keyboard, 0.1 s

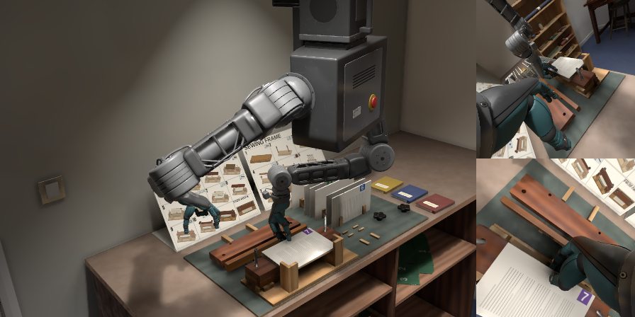R 110 955 1525, 39 77 -51, -46 64 61, 6, tips 15 37 123, 23 59 126, 6 58 126, -11 43 56. L -177 858 1471, 0 100 0, -96 0 -30, 86, tips 15 4 124, 24 -97 125, 6 -97 125, -10 -40 66. Base. Camera 1059, -2 39 92, 100 6 0

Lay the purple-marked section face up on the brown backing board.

R> w1 z3
